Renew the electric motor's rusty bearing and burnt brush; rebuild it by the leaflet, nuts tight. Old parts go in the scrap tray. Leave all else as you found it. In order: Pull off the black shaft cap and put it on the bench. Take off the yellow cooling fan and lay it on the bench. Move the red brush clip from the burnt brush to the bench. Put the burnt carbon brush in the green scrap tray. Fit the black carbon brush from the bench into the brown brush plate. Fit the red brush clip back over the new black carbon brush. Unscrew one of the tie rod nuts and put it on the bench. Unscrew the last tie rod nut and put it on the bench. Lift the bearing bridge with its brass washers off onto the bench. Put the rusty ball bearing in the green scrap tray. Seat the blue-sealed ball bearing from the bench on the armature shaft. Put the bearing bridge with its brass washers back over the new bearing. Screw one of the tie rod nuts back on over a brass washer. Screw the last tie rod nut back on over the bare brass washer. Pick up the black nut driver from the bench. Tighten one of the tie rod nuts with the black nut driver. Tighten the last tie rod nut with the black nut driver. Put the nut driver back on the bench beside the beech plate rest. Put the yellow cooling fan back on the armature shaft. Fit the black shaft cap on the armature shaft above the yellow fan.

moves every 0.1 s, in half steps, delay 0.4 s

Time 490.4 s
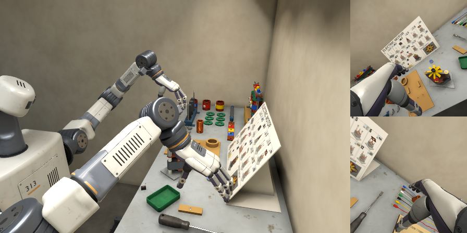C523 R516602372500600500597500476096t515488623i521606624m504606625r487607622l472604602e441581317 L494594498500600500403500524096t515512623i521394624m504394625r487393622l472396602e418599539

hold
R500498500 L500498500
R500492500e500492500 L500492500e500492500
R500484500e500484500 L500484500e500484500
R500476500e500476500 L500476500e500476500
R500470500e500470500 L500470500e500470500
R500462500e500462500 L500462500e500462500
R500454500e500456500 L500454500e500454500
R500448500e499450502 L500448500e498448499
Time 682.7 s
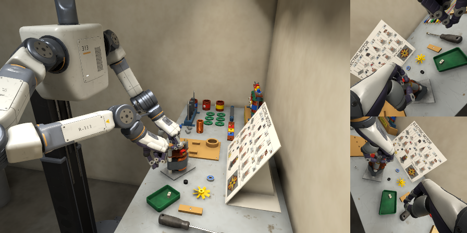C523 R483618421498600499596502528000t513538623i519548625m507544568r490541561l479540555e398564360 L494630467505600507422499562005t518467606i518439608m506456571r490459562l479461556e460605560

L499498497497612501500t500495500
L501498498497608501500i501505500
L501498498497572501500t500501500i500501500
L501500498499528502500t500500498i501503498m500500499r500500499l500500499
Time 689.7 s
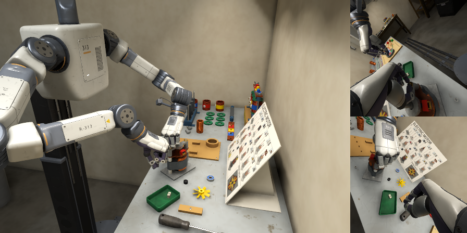C523 R483618421498600499596502528000t513538623i519548625m507544568r490541561l479540555e398564360 L494629466507600496547500588000t518464606i518442608m506457574r490460566l479461559e484583566

Ri500503500 L503500503499386497500i501505498m500500497r500500497l501499498
Ri500503500 L503500503501386498500t501495498i501505498m500500497r500500497l500500498
L501500503500388500500t501495498i501506497m500500497r500500497l500500498
Ri500502500 L500500504500388500500t501494498i501507497m500500497l500500498
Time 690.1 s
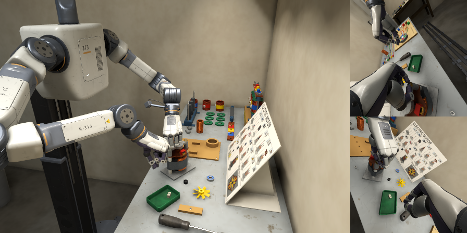C523 R483618421498600499596502528000t513538623i519548625m507544568r490541561l479540555e398564360 L494629466506600501486499599000t517464605i518443607m506457571r490460563l479461557e475592570

L500500504501386498500m500500497r500499497l500499498
L499500502503404499500t500497498i501504498m500500499r500500499l500500499
L499502502503448499500t499500500i500500499m500500502r500500501l500500501
Lt500502500i500498500
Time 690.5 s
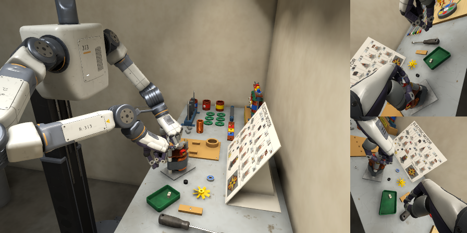C523 R483618421498600499596502528000t513538623i519548625m507544568r490541561l479540555e398564360 L494629467503600505421500561000t518464606i519443608m506457567r491460560l479461554e462604557

Lt500503500i499497500
L500500500i500497500
Lt500501500i500497500m500500501r500500501l500500501
L501500498500518500500i500498500m500500502r500500503l501501502
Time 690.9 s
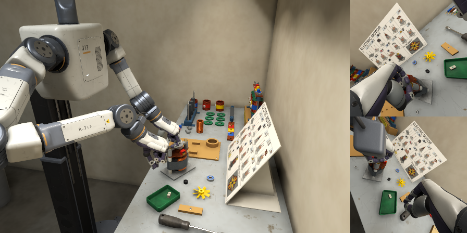C523 R483618421498600499596502528000t513538623i519548625m507544568r490541561l479540555e398564360 L494629467501600507401500513000t518464606i519443608m506457566r491460559l479460554e455609545

L501500498500560500500m500500505r500500504l501501503e533484560
Ri500503500 L503500499500594500500m500500505r500500504
Ri500503500 L504500501500610500500m500500504l500500502
L502500501499612502500r499500502l500500502
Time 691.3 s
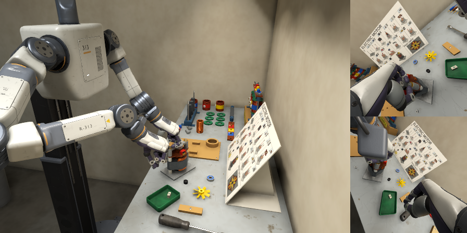C523 R483618421498600499596502528000t513538623i519548625m507544568r490541561l479540555e398564360 L494629467501600507401500513004t518467606i518440608m506457568r491460560l478460555e455608546

Ri500502500 L501500498499612502500m500499501e568432575
L499500497497612501500r500500501
L499498497497612501500m500500501r500500501l500500501
L501498498499612502500t499496500i500505500m500500501
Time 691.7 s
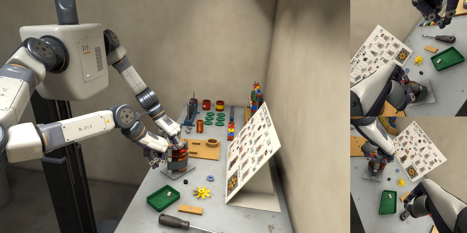C523 R483618421498600499596502528000t513538623i519548625m507544568r490541561l479540555e398564360 L494630467505600506428500570004t518467606i518439608m506457573r491460564l479461558e466601563

L501498498499612502500e555448478
L501498498497592503500i501505500
L499498497497552503500i500500499
L500500500499498502500t501501499i501502498
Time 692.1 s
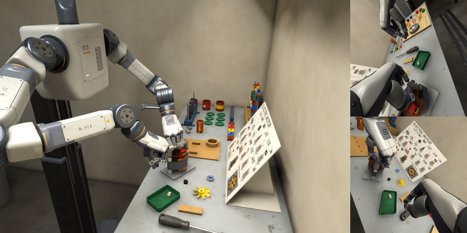C523 R483618421498600499596502528000t513538623i519548625m507544568r490541561l479540555e398564360 L494630466508600501498499600004t518467606i518439608m506457574r490460566l479461559e480586570

L499502502500446500500t501499498i500504497m500500497r500500498l500499498
L499502502500410500500r500500497l501500497
L501500503500396500500t500497499m500500497l501500497
L501500503500394500500i501505499m500500497r500500497l501500497
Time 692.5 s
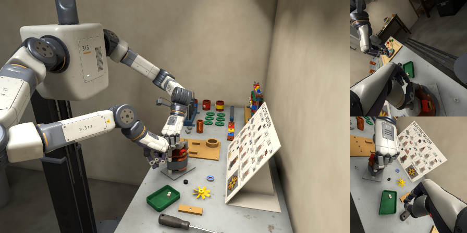C523 R483618421498600499596502528000t513538623i519548625m507544568r490541561l479540555e398564360 L494629466506600497547500588000t517464606i519442608m506456574r490460566l479461560e485582566

Ri500503500 L501500503500390500500t501496499m500500497r500500497
Ri500503500 L501500503500388500500t501495498i501506498m500500497l500500498
L500502504501388498500t501494497i501506497m500500497r500500497l500500498
Ri500502500 L500502504501388498500t501493497i501507497m500500497l500499498
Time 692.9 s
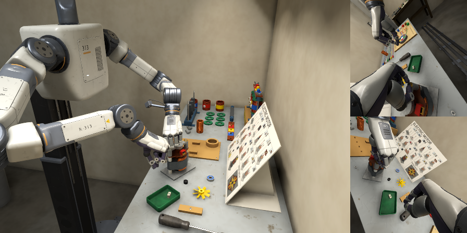C523 R483618421498600499596502528000t513538623i519548625m507544568r490541561l479540555e398564360 L494629466507600501489500599000t517464605i519443607m506456571r490460563l479461557e477590570

L499502504501386498500m500500497r500499497l500499498
L499500502502398501500m500500497l500499498
L499502502502438501500r500499498
L499502502
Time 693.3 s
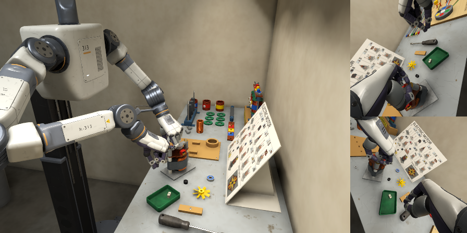C523 R483618421498600499596502528000t513538623i519548625m507544568r490541561l479540555e398564360 L494629467504600505423500564000t517464606i519444608m506456567r490460560l479461554e464603559

Lm500499499r500499499l500499499
hold
Lt501494497m500499499
L500502500t500497499i500503499
